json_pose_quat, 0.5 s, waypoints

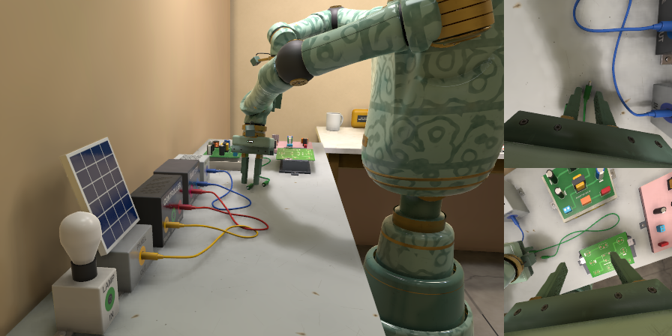R 385 -312 205, 8 -1 -100, -19 -98 0, 80. L 440 -86 24, 5 22 -97, 96 -28 -2, 24. Base. Camera 338 1045 358, 8 -96 -26, -100 -9 1
{"right": {"position": [0.385, -0.312, 0.205], "rotation": [0.001, 0.995, -0.093, 0.038], "gripper": 0.080}, "left": {"position": [0.440, -0.086, 0.024], "rotation": [0.076, -0.795, -0.595, -0.087], "gripper": 0.024}, "base": [0.000, 0.000, 0.000]}

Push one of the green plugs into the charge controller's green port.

{"left": {"position": [0.440, -0.086, 0.015], "rotation": [0.075, -0.795, -0.595, -0.088]}}
